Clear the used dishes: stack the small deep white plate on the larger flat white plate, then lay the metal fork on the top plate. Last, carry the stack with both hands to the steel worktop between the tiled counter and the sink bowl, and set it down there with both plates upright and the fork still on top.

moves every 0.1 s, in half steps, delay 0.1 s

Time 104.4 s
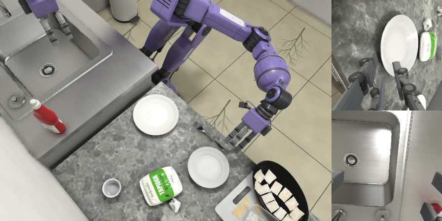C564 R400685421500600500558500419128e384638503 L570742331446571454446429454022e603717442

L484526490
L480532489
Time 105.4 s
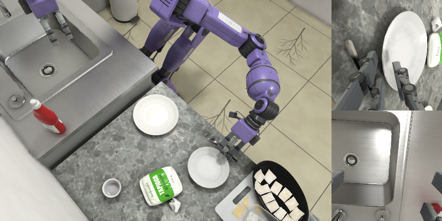C564 R400685421500600500558500419128e384638503 L562753326446571454446429454022e599722438

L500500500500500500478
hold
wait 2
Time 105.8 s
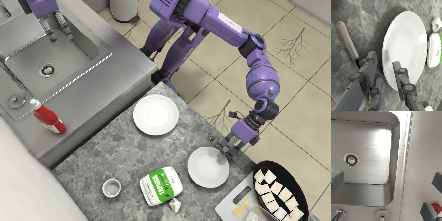C564 R400685421500600500558500419128e384638503 L562754326446571454446429454022e599722438

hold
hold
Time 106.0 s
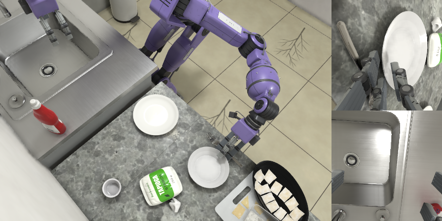C564 R400685421500600500558500419128e384638503 L562753326446571454446429454002e599722438

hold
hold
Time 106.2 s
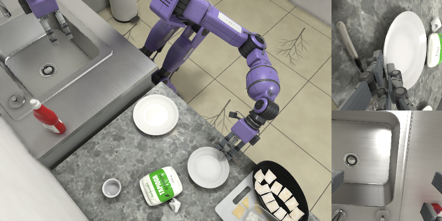C564 R400685421500600500558500419128e384638503 L562753326446570454447429454002e599722438

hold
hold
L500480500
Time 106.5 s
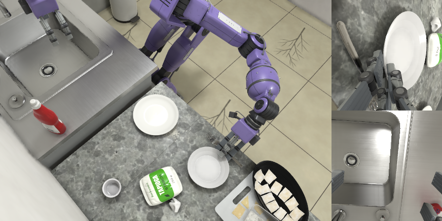C564 R400685421500600500558500419128e384638503 L562753326446570453447429454002e599723438

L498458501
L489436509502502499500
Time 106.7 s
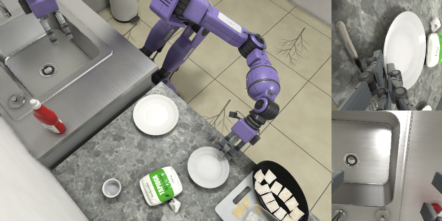C564 R400685421500600500558500419128e384638503 L563751326446571454447429454001e600720438

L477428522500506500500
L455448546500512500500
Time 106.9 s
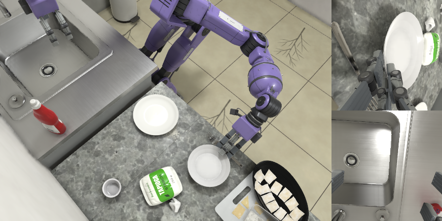C564 R400685421500600500558500419128e384638503 L561743328447571455445430454001e602716438

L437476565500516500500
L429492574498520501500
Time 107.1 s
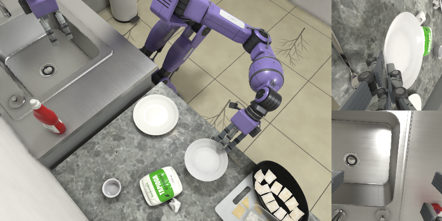C564 R400685421500600500558500419128e384638503 L555739333445572458443430457001e603716441

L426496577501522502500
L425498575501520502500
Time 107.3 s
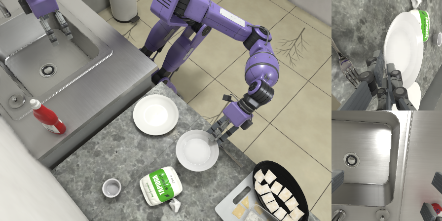C564 R400685421500600500558500419128e384638503 L547738342442572461440430461001e603716445

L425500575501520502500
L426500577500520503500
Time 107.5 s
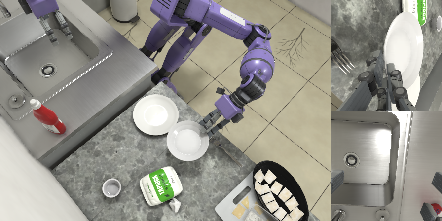C564 R400685421500600500558500419128e384638503 L539738350440572466437431465001e604717448

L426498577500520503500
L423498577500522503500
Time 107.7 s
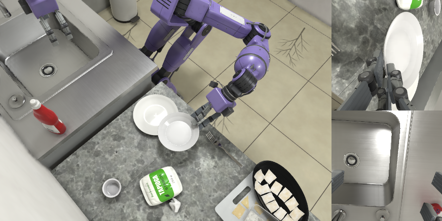C564 R400685421500600500558500419128e384638503 L531738358437572470435430470001e604718450

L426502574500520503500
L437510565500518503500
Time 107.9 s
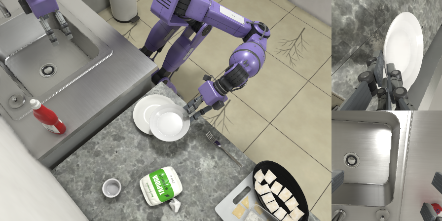C564 R400685421500600500558500419128e384638503 L523738367435572475433430475001e604719452

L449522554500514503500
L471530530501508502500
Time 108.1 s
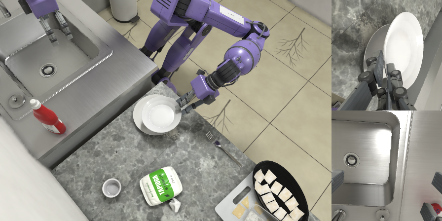C564 R400685421500600500558500419128e384638503 L516739373433571479432430480001e603721453

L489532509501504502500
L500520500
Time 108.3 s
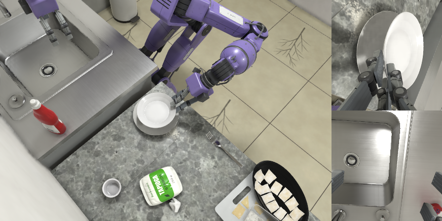C564 R400685421500600500558500419128e384638503 L514743376433571481431430481001e603722454

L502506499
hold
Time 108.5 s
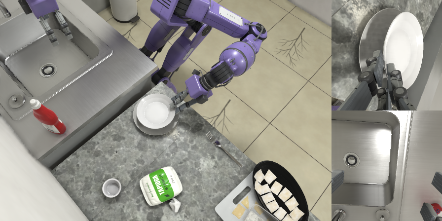C564 R400685421500600500558500419128e384638503 L514745376432571481432430481001e603723454

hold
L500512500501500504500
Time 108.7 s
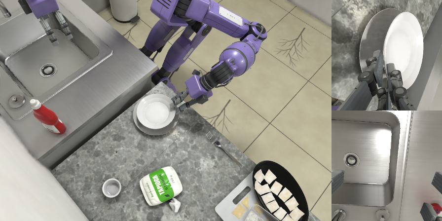C564 R400685421500600500558500419128e384638503 L514745376432571481431430481001e603723454

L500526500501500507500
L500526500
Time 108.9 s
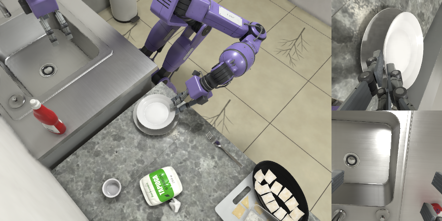C564 R400685421500600500558500419128e384638503 L514747376431569481433428481001e602725456

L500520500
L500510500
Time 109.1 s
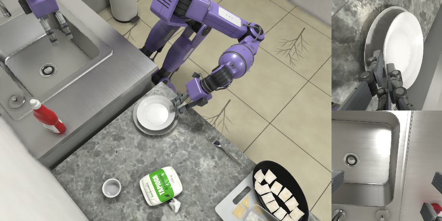C564 R400685421500600500558500419128e384638503 L514750376430569481434428481001e601726456

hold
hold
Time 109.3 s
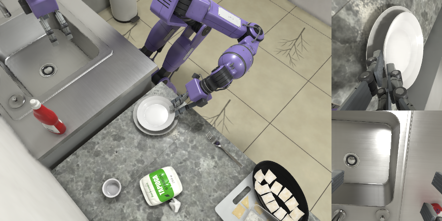C564 R400685421500600500558500419128e384638503 L514750376430569481433428481001e601727456

L500500500500500500510
hold
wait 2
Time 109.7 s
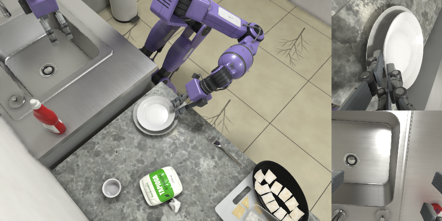C564 R400685421500600500558500419128e384638503 L514750376431569481433428481001e601726456

hold
hold
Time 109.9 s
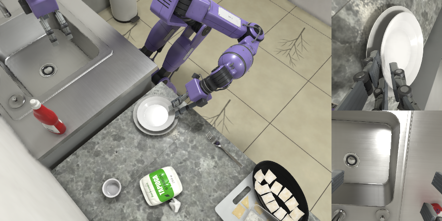C564 R400685421500600500558500419128e384638503 L514750376430569481433428481016e601726456

hold
hold
R515508493499518498460 L510490502
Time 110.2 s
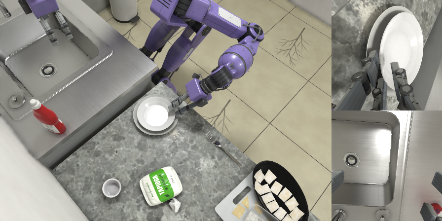C564 R400685421500600500558500419128e384638503 L514750376430569481433428481016e601726456

R532516483498538494460 L521478506
R550524473498556491460e513496481 L531470508
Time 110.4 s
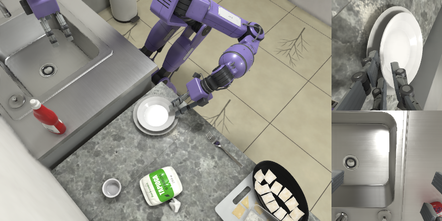C564 R404686420502600499547498411128e385639501 L516748376430569481434428481016e602725458

R559532465498570489500e516496476 L536468506502498499510
R565534462500578487460e518496474 L548470485506496492500
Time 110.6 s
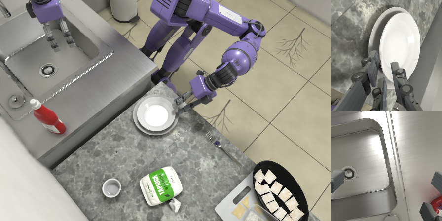C564 R410690416505600498521497402115e387638498 L520744377431570481433428480016e603723460

R568534463501578486460e518498474 L561474461514492483500
R567534461501578486460e519498473 L570482437519486473500
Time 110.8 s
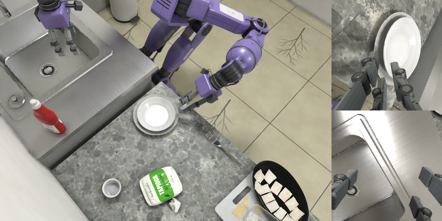C564 R418693412509600496491497400088e389638495 L527741373436575483430434475018e605716456

R567534461503578485460e519500473 L574488423522482468500
R567534461504578483460e522500470 L574490420522480465500
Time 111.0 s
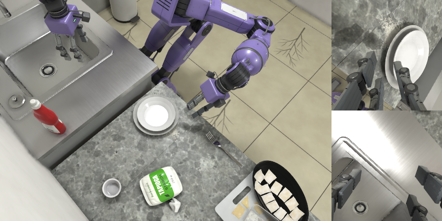C564 R425697408513599494462499407073e391637492 L535740365446583486425445465026e607706447

R565534462506578482460e523498472 L575490419521478463500
R566534464507578481460 L575492419518478463500
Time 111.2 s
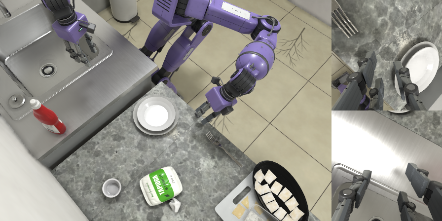C564 R432701403517598492437504423035e394637488 L543739356459590489421459454026e606697437

R566534464510578481478 L574492418517478464500
R567536461511578480500 L576492416516476463500
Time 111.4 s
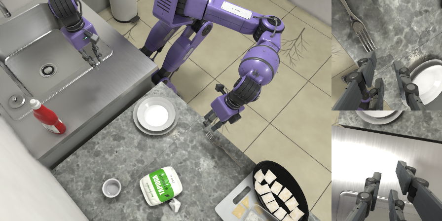C564 R440705399521597490417512445013e397637484 L551738347471596493421472446026e603689428

R567540461511576480500 L575496419513478463500
R568544463514574480500e535504464 L569508427509480468500
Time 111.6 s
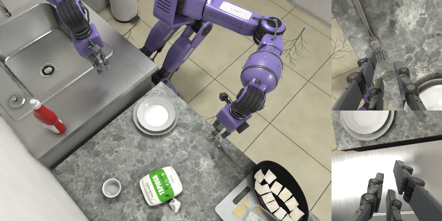C564 R447709395525596487406521472013e401638480 L560737339485599497423486438026e598682419

R568550463514572480500e541504462 L561518436506484474500
R564554464513564481500 L546520452503490482500
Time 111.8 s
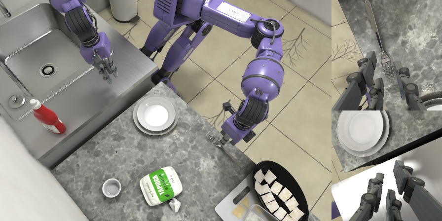C564 R455715391529595486404529499013e406639476 L566739332494600500426496433026e594679413

R555558469513552484500 L529516470501494489500
R547560472511544485500 L514508485499496493500
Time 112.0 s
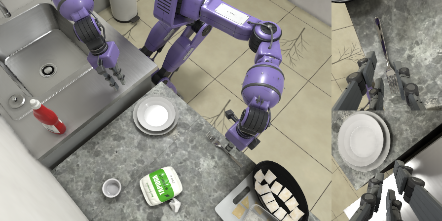C564 R461721387531594484408534520013e409641472 L570740328498600501427499431026e591679410

R543560476508536488500 L505504496
R532548483506526492500
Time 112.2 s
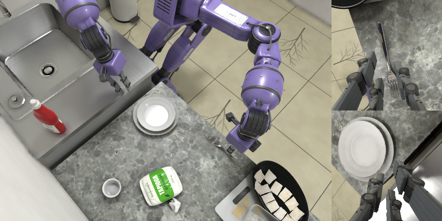C564 R466728384533593483414537535013e412644468 L570741327500600500428500431026e591678409

R524532488503518495500
R510516494502510496500
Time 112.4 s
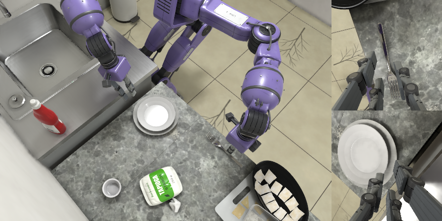C564 R469732383534592482418538542013e414646466 L570741327500600500428500431026e591679409

hold
hold
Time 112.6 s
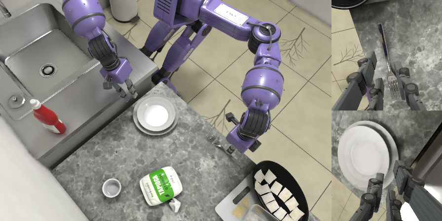C564 R469732383535592482419539543013e414646465 L570741327500600500428500431026e591679409

hold
L500518500
